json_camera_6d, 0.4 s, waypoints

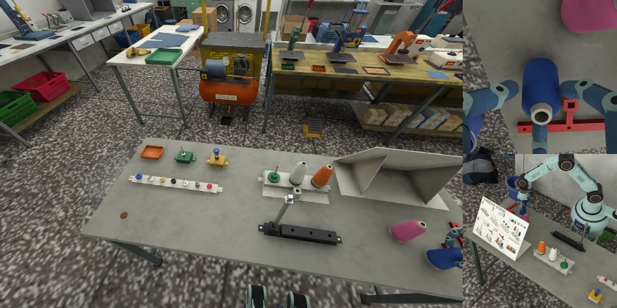R 695 305 511, 1 65 76, 75 -51 43, 49, tips 0 -34 145, 28 16 145, -27 15 145. Base. Camera 1483, 0 -65 -76
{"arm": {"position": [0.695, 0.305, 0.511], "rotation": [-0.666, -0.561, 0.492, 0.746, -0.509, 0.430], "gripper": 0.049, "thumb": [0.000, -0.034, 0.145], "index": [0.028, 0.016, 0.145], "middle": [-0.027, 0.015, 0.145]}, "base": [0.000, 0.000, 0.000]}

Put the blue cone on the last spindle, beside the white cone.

{"arm": {"position": [0.695, 0.315, 0.523], "rotation": [-0.665, -0.565, 0.488, 0.747, -0.510, 0.427], "gripper": 0.056, "thumb": [0.000, -0.035, 0.146], "index": [0.031, 0.018, 0.147], "middle": [-0.031, 0.018, 0.146]}, "base": [0.000, 0.000, 0.000]}
